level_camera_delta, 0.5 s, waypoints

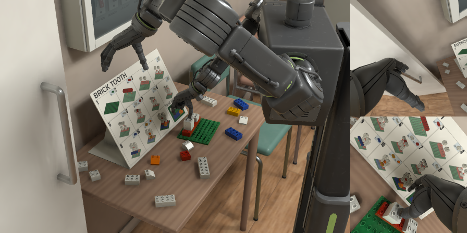R 29 974 1499, 0 100 0, -93 0 37, 32, tips 13 8 105, 13 70 105, 5 36 62, -8 34 54, -18 32 49. L -123 540 1058, 0 100 0, 100 0 -10, 81, tips 13 10 103, 18 -89 104, 3 -90 105, -11 -90 102, -24 -88 86. Base. Camera 1058, 0 55 84, 100 0 0

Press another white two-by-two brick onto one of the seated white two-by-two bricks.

R499517500500500500499t500500500i500500500m500500500r500500500l500500501 L501500499 B500500500
